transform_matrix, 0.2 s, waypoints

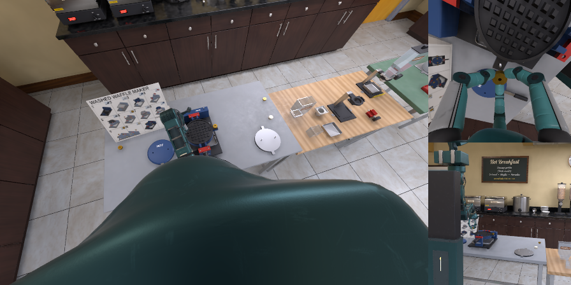R 552 48 175, 0 0 -100, -99 11 0, 20, tips 0 -18 151, 16 9 151, -16 9 151. Base. Camera 89 -18 905, 41 -13 -90, -30 -95 0
matrix: -0.108 -0.994 0.000 0.552 -0.994 0.108 0.001 0.048 -0.001 0.000 -1.000 0.175; gripper: 0.020; thumb: 0.000 -0.018 0.151; index: 0.016 0.009 0.151; middle: -0.016 0.009 0.151
base: 0.000 0.000 0.000

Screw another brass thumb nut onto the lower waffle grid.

matrix: -0.109 -0.994 0.007 0.551 -0.994 0.108 -0.002 0.046 0.001 -0.007 -1.000 0.154; gripper: 0.024; thumb: 0.000 0.013 0.131; index: -0.020 -0.012 0.122; middle: 0.021 -0.014 0.118
